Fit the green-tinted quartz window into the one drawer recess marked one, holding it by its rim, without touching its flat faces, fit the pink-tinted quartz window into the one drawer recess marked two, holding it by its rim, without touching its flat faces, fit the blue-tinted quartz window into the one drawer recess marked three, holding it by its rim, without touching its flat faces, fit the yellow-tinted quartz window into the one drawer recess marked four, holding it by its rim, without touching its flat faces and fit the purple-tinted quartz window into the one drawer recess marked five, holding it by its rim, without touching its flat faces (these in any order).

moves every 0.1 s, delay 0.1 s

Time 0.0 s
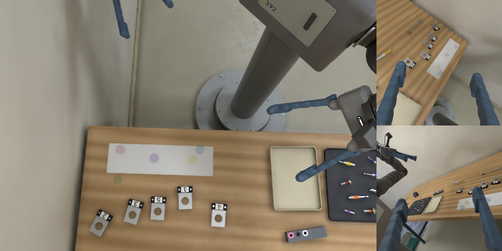C576 R473674359546507411417539460124e494731442 L546648277434573484461484591124e632654239

hold
L499500500
L497501501
L493502502501500500500
L487504504503501499500e492498498
L481507505504501499500e489497498
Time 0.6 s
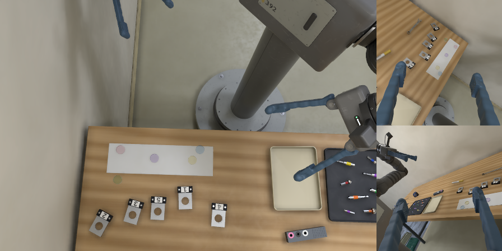C576 R473674359546507411417539460124e494731442 L544649277434574485461483591124e630654239

L476509508505501498500e485496498
L471512510506501498500e481495497
L466516513507502497500e477494497
L462520515507502497500e474493497
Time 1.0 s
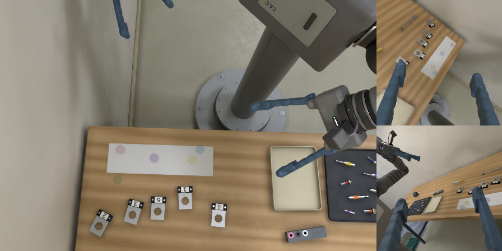C576 R473674359546507411417539460124e494731442 L534653281436577492462478590124e624652238

L458524518508501496500e471492498
L456529520508500495500e469490499
L456534521508499494500e467488500
L456540522507499493500e467487501
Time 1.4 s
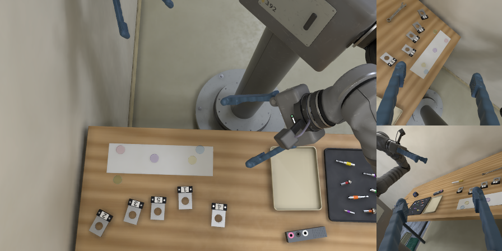C576 R473674359546507411417539460124e494731442 L521661286441581498461473588124e613649237

L458545522507498493500e466485502
L461550521506497492500e466484504
L465555519505496492500e467482505
L470558515503495492500e468481506
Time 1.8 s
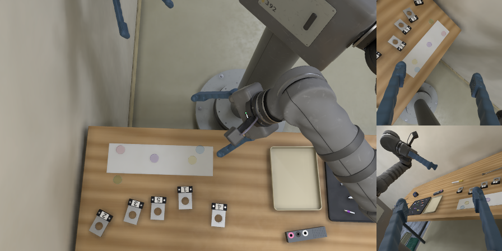C576 R473674359546507411417539460124e494731442 L508677293449586502455471585124e602644238

L475561510502494491500e469480508
L480561505501493491500e471479509
L485561498500493492500e473479510
L490559493498492492500e476479510
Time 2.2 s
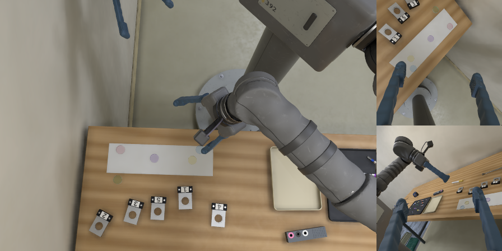C576 R473674359546507411417539460124e494731442 L500697296458591500446475581124e591637241

L496555487497492493500e478479510
L499550483497492493500e480480510
L502545480497492494500e483482510
L503539479496493495500e485483509
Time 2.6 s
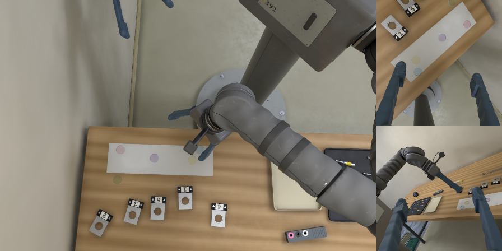C576 R473674359546507411417539460124e494731442 L499716290467594493437483576124e585631245

L504532478496494496500e488485508
L505526480496495497500e490487507
L505519483497496498500e492490506
L504514487498497498500e494493504
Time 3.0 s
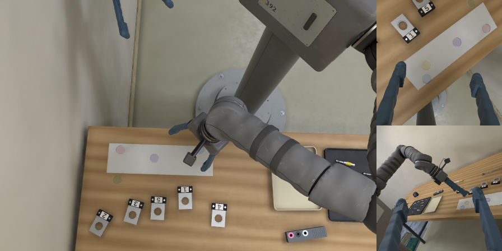C576 R473674359546507411417539460124e494731442 L501724284470595488432488572124e581626247

hold
L501504496499499499500
hold
hold
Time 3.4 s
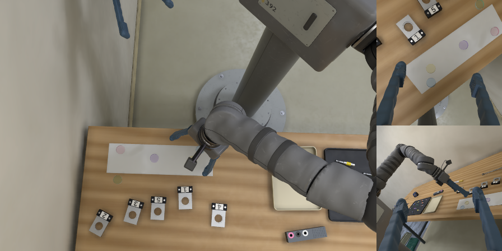C576 R473674359546507411417539460124e494731442 L501726282471595486431489572124e580625248

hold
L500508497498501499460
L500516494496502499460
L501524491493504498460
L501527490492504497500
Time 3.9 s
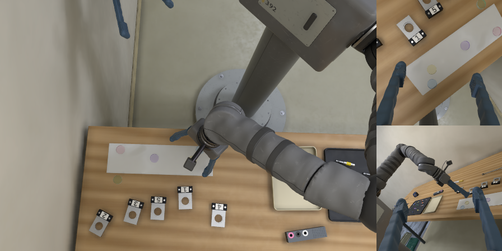C576 R473674359546507411417539460124e494731442 L501729281472595484432492573122e578627248

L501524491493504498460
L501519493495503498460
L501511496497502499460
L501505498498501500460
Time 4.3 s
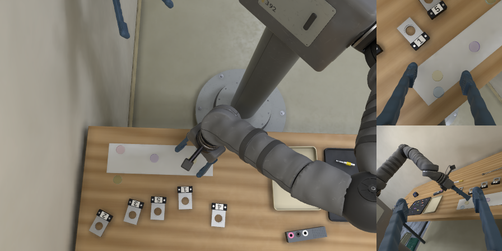C576 R473674359546507411417539460124e494731442 L501737278474594479435499576057e574630249

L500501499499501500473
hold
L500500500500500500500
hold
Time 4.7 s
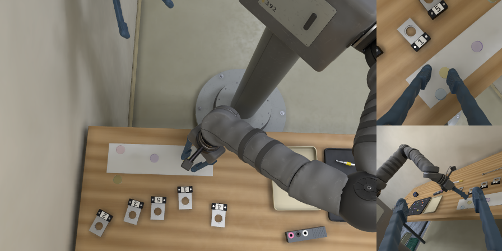C576 R473674359546507411417539460124e494731442 L502737278474594478436500577030e574630249

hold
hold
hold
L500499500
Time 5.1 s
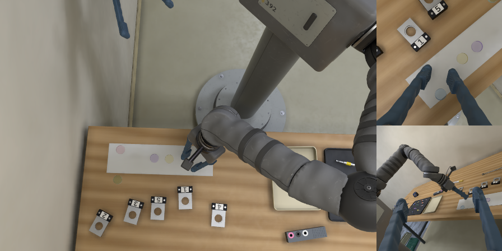C576 R473674359546507411417539460124e494731442 L502737278474594478436500577030e574630249

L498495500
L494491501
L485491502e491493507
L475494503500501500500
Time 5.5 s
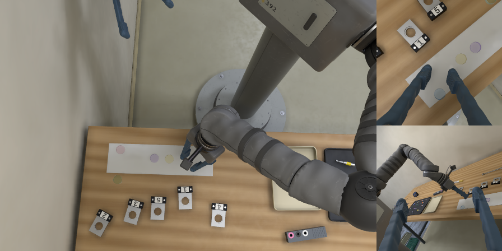C576 R473674359546507411417539460124e494731442 L500735278473594478436500577030e573629250

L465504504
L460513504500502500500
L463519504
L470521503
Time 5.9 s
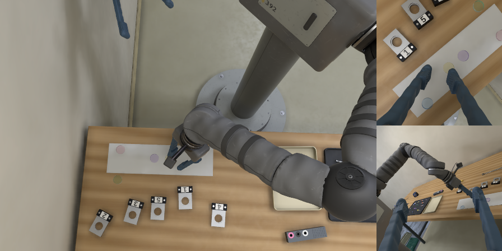C576 R473674359546507411417539460124e494731442 L487739280474594478437500578030e564632254

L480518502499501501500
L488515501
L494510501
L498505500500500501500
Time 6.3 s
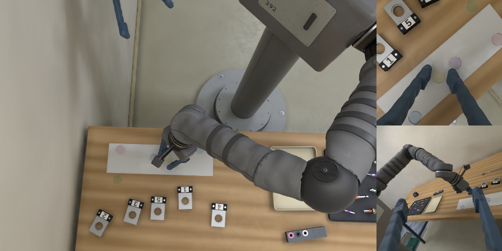C576 R473674359546507411417539460124e494731442 L483743280473594478437500578030e560637257

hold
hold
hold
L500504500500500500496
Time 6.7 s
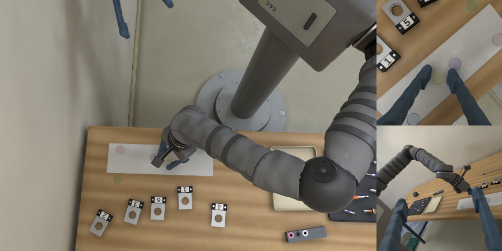C576 R473674359546507411417539460124e494731442 L483744280473594478437500578030e560637256

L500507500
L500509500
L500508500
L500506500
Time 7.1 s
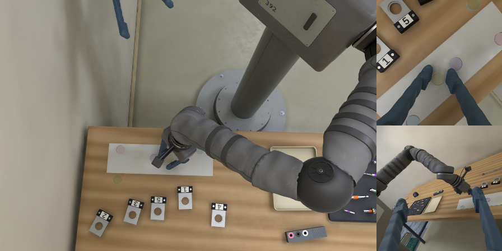C576 R473674359546507411417539460124e494731442 L483746280473594478437500578026e559639256

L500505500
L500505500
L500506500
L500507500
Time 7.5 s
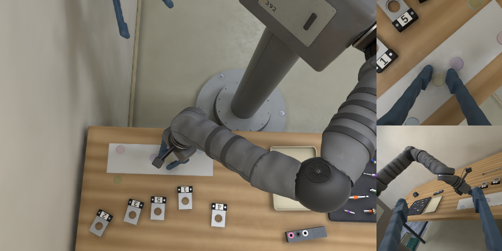C576 R474674359546507411417539460124e494731442 L483748280473594478437500578026e559640257

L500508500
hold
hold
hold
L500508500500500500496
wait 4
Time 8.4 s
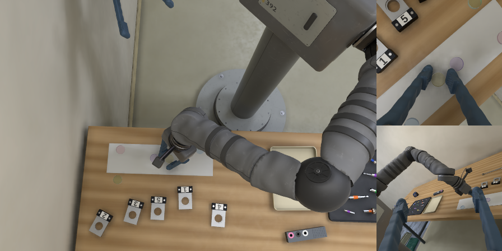C576 R474674359546507411417539460124e494731442 L483748280472594478437500578026e559640257

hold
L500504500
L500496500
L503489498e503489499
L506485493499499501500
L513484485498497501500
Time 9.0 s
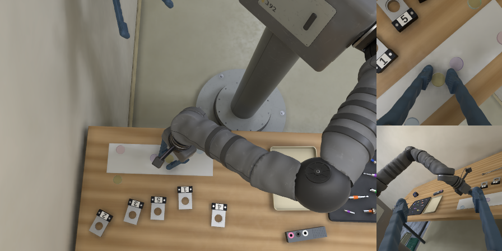C576 R473674359546507411417539460124e494731442 L483745279472593478437500578025e560638256

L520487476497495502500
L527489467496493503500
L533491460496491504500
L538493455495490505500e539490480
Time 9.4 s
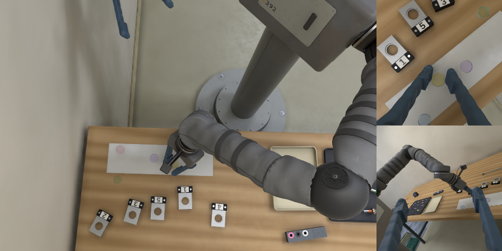C576 R473674359546507411417539460124e494731442 L490742272471592473433501574025e568634251

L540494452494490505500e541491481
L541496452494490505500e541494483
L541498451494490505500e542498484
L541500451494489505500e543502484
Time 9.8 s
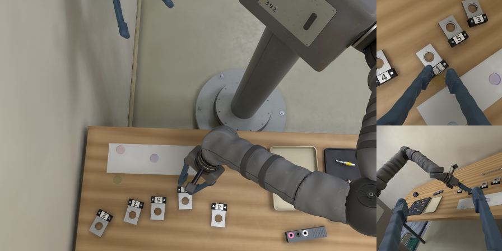C576 R473674359546507411417539460124e494731442 L502740256469588464425501566025e582632245

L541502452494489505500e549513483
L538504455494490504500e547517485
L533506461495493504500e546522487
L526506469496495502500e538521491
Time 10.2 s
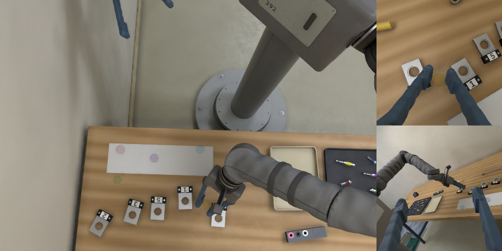C576 R473674359546507411417539460124e494731442 L515740241469584455418500557025e598637240

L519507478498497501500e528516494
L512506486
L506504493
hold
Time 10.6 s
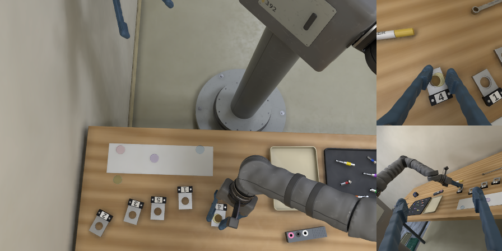C576 R473674359546507411417539460124e494731442 L521742233469583453416500554025e605641238

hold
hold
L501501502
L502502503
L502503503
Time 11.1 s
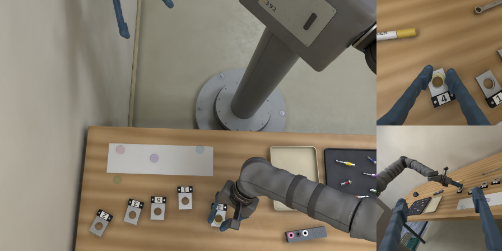C576 R473674359546507411417539460124e494731442 L522743233469582452416500554025e605641238

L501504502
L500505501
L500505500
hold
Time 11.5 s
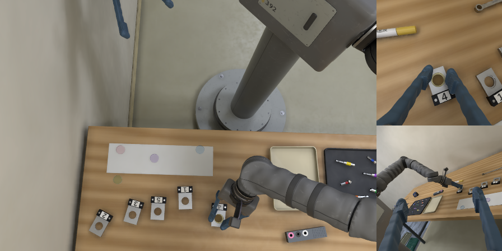C576 R473674359546507411417539460124e494731442 L522744234469582452416500554025e605642238

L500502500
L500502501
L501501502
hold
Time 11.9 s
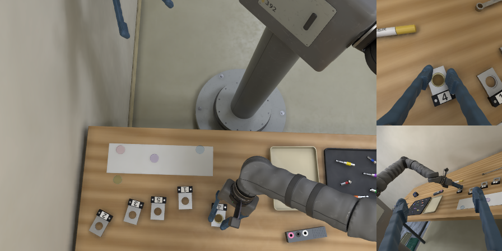C576 R473674359546507411417539460124e494731442 L522745234469582452416500554025e605643238

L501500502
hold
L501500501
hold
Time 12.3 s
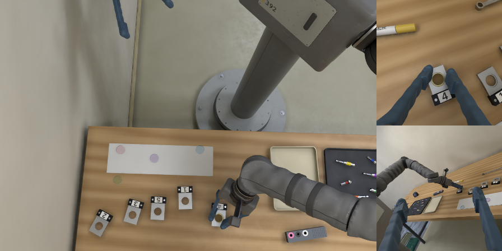C576 R473674359546507411417539460124e494731442 L523745235469582452416500554025e605643238

hold
hold
L500500500500500500505
hold
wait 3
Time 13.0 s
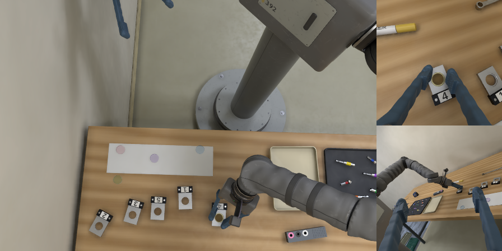C576 R473674359546507411417539460124e494731442 L523745235469582452416500554030e605643238

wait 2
L500496500
L500492501
L498489508501501500500
L495489517502503499500
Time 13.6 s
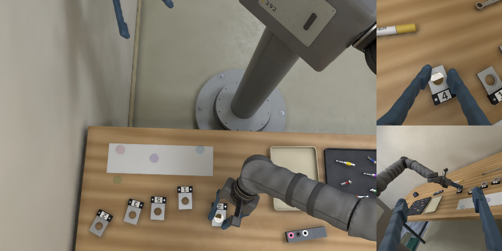C576 R473674359546507411417539460124e494731442 L523743235469583453416500554030e606642238

L491490529503505498500e485489503
L487491541504507496500
L484494552505508495500
L482497559506510494500
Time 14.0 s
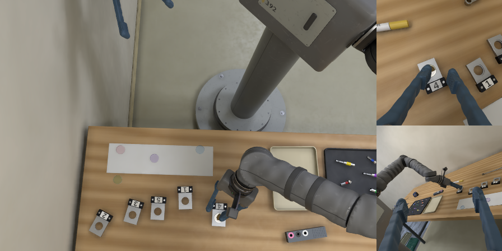C576 R473674359546507411417539460124e494731442 L519740247469585458420500560030e600638239

L481500563507510494500e460495509
L481502565507511494500e458497511
L481505566507511494500e456499513
L482507564507511494500
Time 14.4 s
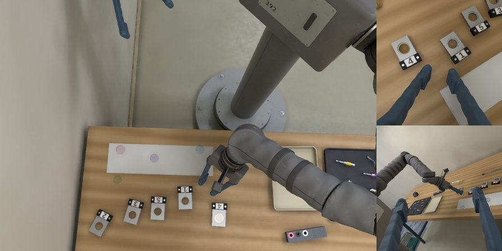C576 R473674359546507411417539460124e494731442 L514740265470589467427501568030e586637243

L484509557507510494500
L486510547506508495500
L490510534
L493510523503503498500
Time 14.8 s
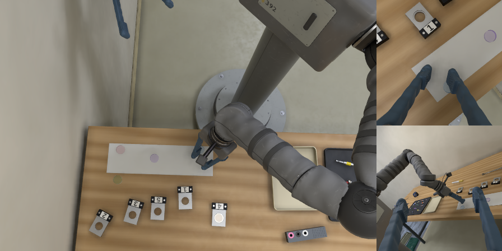C576 R473674359546507411417539460124e494731442 L509743283473593476434501575030e574640247

L496506513
L498504506501501500500
L500501502
hold
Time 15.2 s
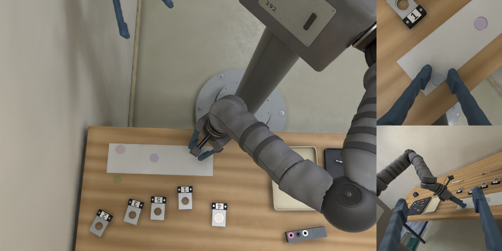C576 R473674359546507411417539460124e494731442 L507745288474594478436500577030e572641248

hold
L500500500
L500500500500500500496
L500501501
L501503501
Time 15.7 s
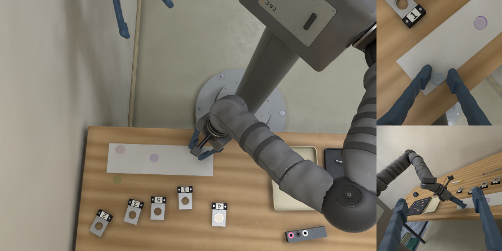C576 R473674359546507411417539460124e494731442 L507745288474594478436500577028e572641248

L501504501
L500505500
L500505500
L500505500
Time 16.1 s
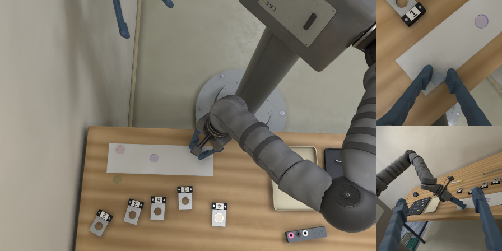C576 R473674359546507411417539460124e494731442 L507746288474594478436500577026e572643248

L500505500
L500506500
L500509500
L500509501
